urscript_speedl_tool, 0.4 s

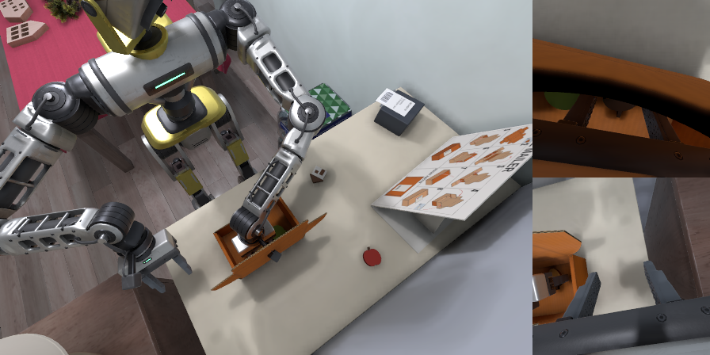R -252 620 29, 28 86 -42, -83 0 -56, 60. L -63 780 123, 7 99 -12, -84 0 -54, 59. Base. Camera 800, -5 91 42, 100 5 0

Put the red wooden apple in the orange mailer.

speedl(in_tool([0.000, 0.000, 0.000, 0.00, 0.00, 0.00]), a=5) # right
rq_move(116) # right
speedl(in_tool([0.029, 0.001, -0.215, 0.00, 0.05, 0.00]), a=5) # left
rq_move(118) # left
set_base([0.000, 0.000, 0.000])
